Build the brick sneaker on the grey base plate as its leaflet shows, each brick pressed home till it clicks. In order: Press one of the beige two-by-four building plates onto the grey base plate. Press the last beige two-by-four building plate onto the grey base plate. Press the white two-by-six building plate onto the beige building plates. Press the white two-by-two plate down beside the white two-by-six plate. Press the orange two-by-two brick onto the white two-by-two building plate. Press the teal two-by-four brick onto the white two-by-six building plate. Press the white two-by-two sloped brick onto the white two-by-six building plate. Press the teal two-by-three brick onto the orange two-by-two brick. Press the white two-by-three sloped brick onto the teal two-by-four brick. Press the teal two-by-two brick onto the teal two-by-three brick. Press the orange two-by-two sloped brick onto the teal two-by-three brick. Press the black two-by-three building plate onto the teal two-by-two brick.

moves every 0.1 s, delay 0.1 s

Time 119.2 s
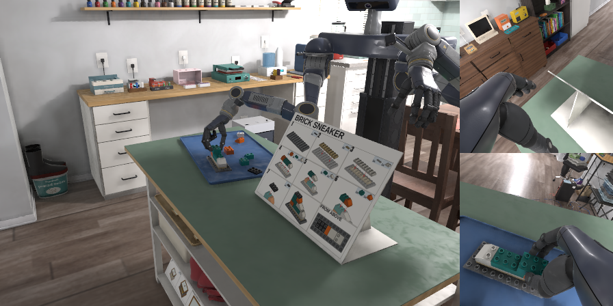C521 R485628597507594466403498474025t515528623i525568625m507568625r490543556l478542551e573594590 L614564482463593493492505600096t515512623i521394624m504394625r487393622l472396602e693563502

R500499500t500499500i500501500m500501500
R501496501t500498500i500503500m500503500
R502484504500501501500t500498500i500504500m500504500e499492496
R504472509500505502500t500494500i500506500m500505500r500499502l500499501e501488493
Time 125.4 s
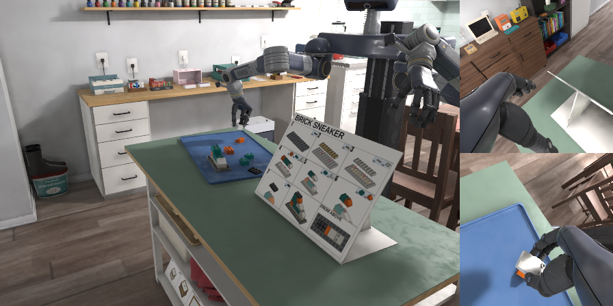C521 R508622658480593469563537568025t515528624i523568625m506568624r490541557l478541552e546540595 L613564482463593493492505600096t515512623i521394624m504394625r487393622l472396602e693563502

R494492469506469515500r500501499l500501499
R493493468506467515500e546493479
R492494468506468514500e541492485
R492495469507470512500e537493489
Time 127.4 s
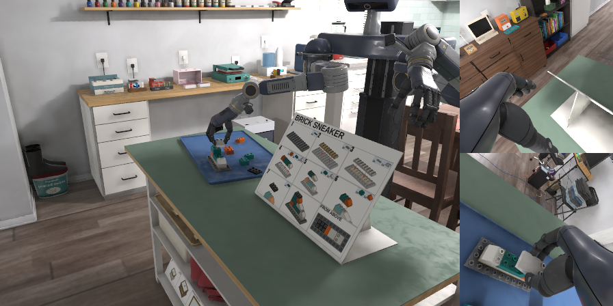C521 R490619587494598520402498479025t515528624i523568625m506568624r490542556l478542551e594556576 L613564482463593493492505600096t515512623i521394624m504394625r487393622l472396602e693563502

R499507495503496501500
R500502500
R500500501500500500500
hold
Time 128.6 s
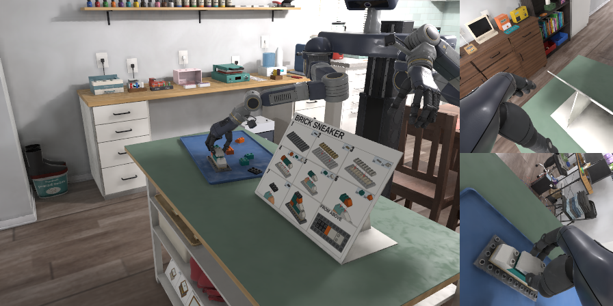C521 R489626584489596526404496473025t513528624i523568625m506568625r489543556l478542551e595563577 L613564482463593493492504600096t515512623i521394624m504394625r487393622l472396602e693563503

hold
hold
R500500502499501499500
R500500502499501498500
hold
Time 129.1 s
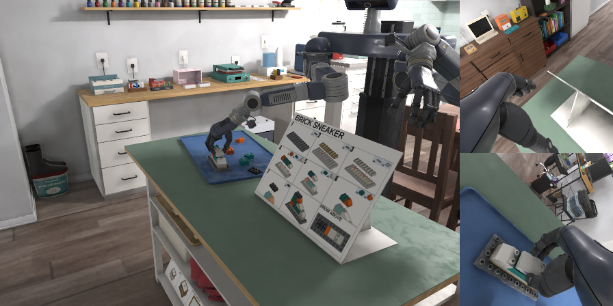C521 R489627585490596525403497474025t513528624i523568625m506568625r489543556l478542551e595563577 L613564482463593493492505600096t515512623i521394624m504394625r487393622l472396602e693563503

R500500501t506538482
R500502501
R500504502
R501506502
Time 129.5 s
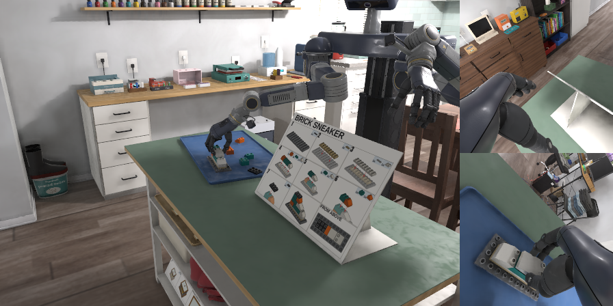C521 R489627585491596525403498474025t514528624i523567625m506568625r489543556l478542551e594563577 L613564482463593493492505600096t515512623i521394624m504394625r487393622l472396602e693563503

R501509502
R501512502
R502515502
hold
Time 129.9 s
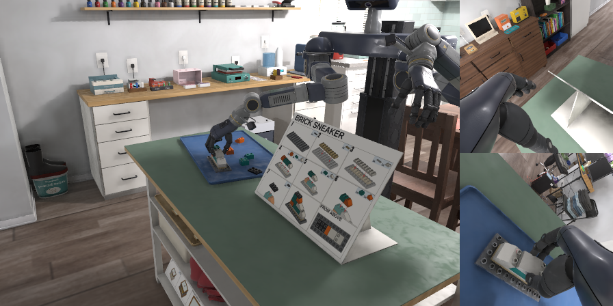C521 R489628585490596525403496474025t513528624i523567625m506568624r489543556l478542551e594564577 L614564482463593493492505600096t515512623i521394624m504394625r487393622l472396602e693563502

hold
hold
R501507502t503521494i499489498m500490497
R500502502t500501500i500500501m500499500
R500500502t500499500i500501500m500501500
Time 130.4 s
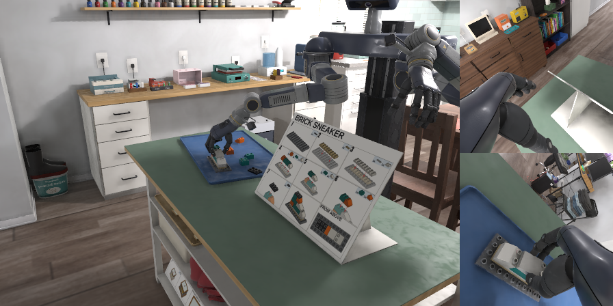C521 R489628585490596525403497475026t513527624i523568625m506568624r489543556l478542551e594565577 L613564482463593493492505600096t515512623i521394624m504394625r487393622l472396602e693563502

R501496502t500498500i500503500m500503500
R503485503499500500500t500498499i500504499m500504500e502486498
R507473503495500500500t500493500i500505500m500505500r500499502l500499501
R518467505486498501500t501494500r501497503l501498505
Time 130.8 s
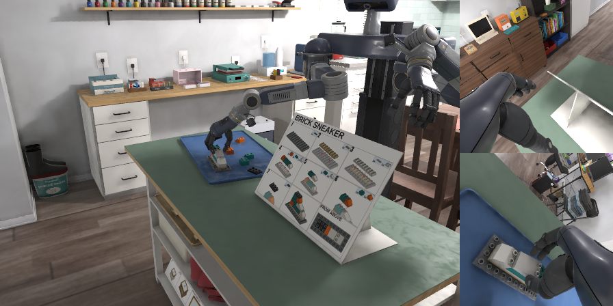C521 R490624585491597523403497475033t513524623i523571625m506572625r489543556l478542551e594562576 L613564482463593493492505600096t515512623i521394624m504394625r487393622l472396602e693563502

R530469507477497501500t502497500i501501500m500501500r500498506l500499503e518463502
R538485509473497496500t502500500r500499504l501498505
R539504508473496491500l500500503
R532525506478497488500t500500501r500500502l500500503
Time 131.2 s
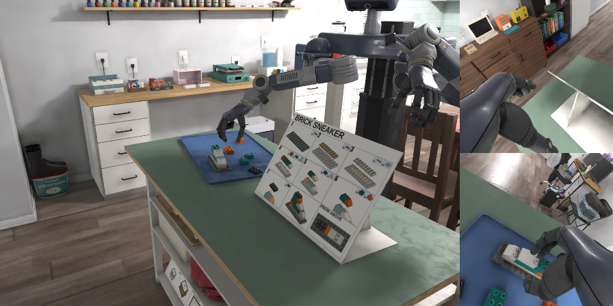C521 R504615586494599489404491473039t515520624i524573625m506574625r490540561l478540556e601548577 L614564482463593493492505600096t515512623i521394624m504394625r487393622l472396602e693563502

R524539505485498487500r500500502l500500502
R514537504492498491500r500500502e481516498
R506527503497499496500r500500502
R503514502r500500502l501500501
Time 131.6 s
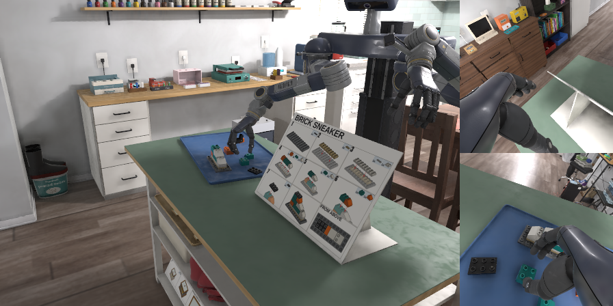C521 R513629587508595470404499471039t515519625i524573625m506574625r490540564l478540558e594553576 L613564482463593493492505600096t515512623i521394624m504394625r487393622l472396602e693563502

Rr500500502
hold
Rr500500501l500499501
R499501501
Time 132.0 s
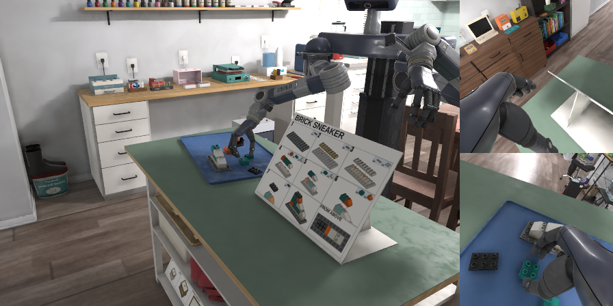C521 R514631587509595470404500471039t515519625i524573625m506574625r490540566l479540559e593555576 L613564482463593493492505600096t515512623i521394624m504394625r487393622l472396602e693563502

R500507501
R501514501
R501514501
R500511502
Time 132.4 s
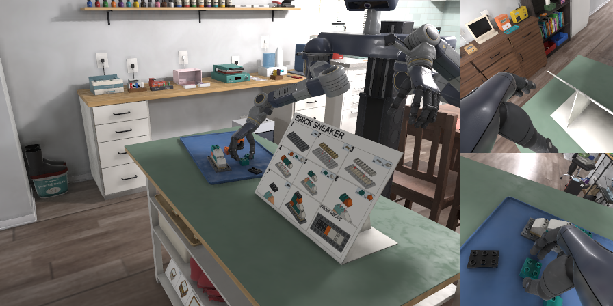C521 R514635587509595470404500471039t515519625i524573625m506574625r490540566l478539560e593557576 L613564482463593493492505600096t515512623i521394624m504394625r487393622l472396602e693563502

R500506502
hold
R501500501
hold
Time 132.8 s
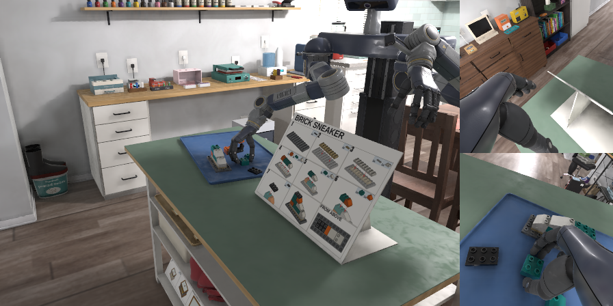C521 R513637587509595470404500471039t515519625i524573625m506574625r490540566l478539560e593560576 L613564482463593493492505600096t515512623i521394624m504394625r487393622l472396602e693563502

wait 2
Rt500509500i500493501m501493501
Rt500512500i500489501m501489501
Rt500508500i500492500m500492500
Rt501512497i499495498m499496498r500500499l501500499
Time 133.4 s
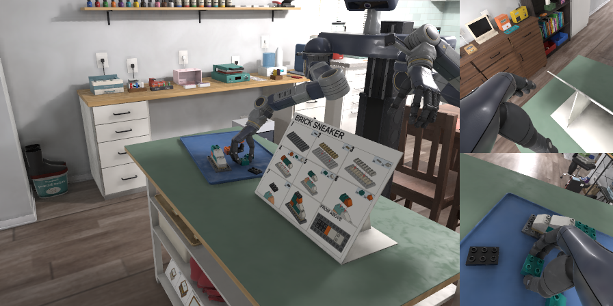C521 R514637587509595470404500471029t515525625i524568626m507569626r490540566l478539560e593560576 L613564482463593493492505600096t515512623i521394624m504394625r487393622l472396602e693563502

Rt503529489i498489495m499490494r500500497l501500497
Rt505541481i497482493m499483492
R499494502i497479493m499482492r500500497l501500497
R497483502t505539482i497477492m499479491r500500497l501501497
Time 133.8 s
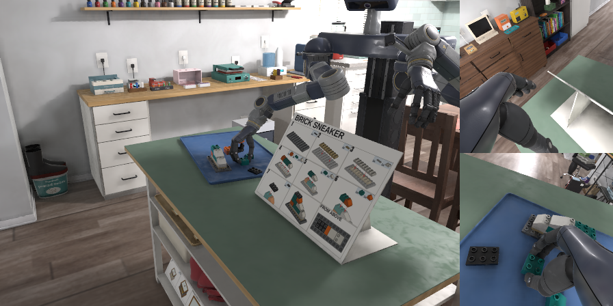C521 R514637587509595470404500471026t515528624i524569625m506569625r490540564l479539558e593560576 L613564482463593493492505600096t515512623i521394624m504394625r487393622l472396602e693563502

R491472504e492478500 Le501500500
R482464508r500500497l500500498e482474501
R472465513r500501497l500500498e472479503
R464472517e465487504
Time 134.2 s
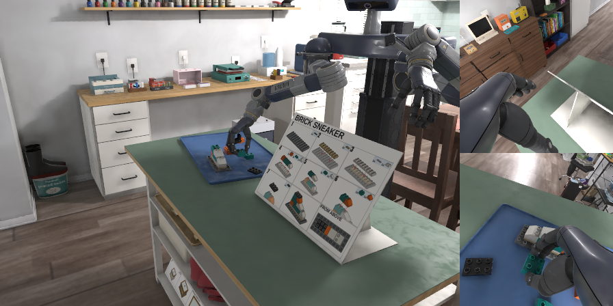C521 R509626588509595470404500471025t515528624i523568625m505568625r490540560l479540555e589552576 L613564482463593493492505600096t515512623i521394624m504394625r487393622l472396602e693563502

R459481518500501500500r500501498l500501498e459494508
R456490519e456500511
R462499517e462505511
R475506511t504539481r500501499l500501499
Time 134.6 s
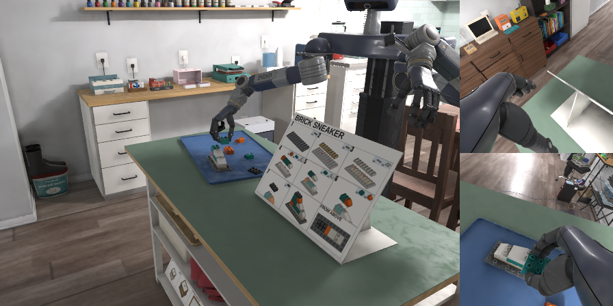C521 R492617596509595470404500472025t515528624i523568625m505568625r490541558l479540552e572549580 L613564482463593493492505600096t515512623i521394624m504394625r487393622l472396602e693563502

R488508506
R496504503
R500501501t504538482r499501499l500501499
hold
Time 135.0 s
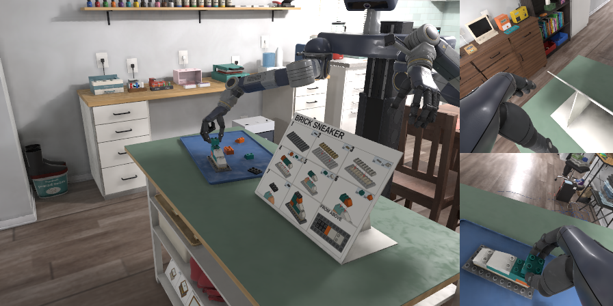C521 R484620598509595470404500472025t515528624i523568625m505568625r490542557l478541551e564551582 L613564482463593493492505600096t515512623i521394624m504394625r487393622l472396602e693563503

hold
hold
R502502501
R503504502499500501500
R502504502
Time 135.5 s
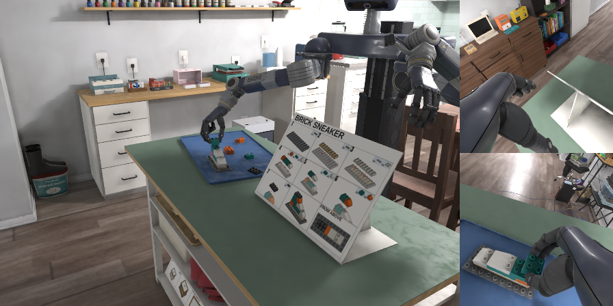C521 R485620598509595470404500472025t515528624i523568625m505568625r490543556l478542551e565552582 L613564482463593493492505600096t515512623i521394624m504394625r487393622l472396602e693563503

R501502501
hold
R500500501
hold
